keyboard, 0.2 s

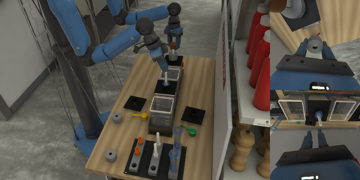R 75 631 883, 35 94 -2, 6 0 100, 23. L 164 735 1253, 0 100 0, -69 0 73, 49. Base. Camera 920, -7 65 76, 99 10 0

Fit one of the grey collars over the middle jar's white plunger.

R> a2 r1 s49 e5 l1 z17 L> d29 r28 s36 q6 x13
